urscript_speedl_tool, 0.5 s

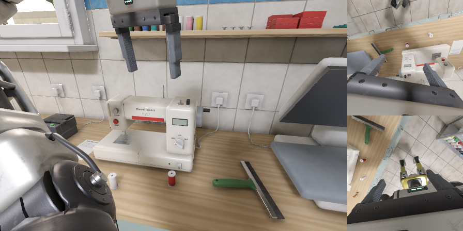R 178 5 69, 0 100 0, 56 0 -83, 110. L -43 40 320, 10 98 16, -82 -1 58, 102. Camera 468, 0 41 91, 100 0 0

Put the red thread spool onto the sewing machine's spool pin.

speedl(in_tool([0.000, 0.000, 0.000, 0.00, 0.00, 0.00]), a=5) # right
rq_move(0) # right
speedl(in_tool([-0.017, 0.128, 0.179, 0.09, -0.57, -1.49]), a=5) # left
rq_move(67) # left
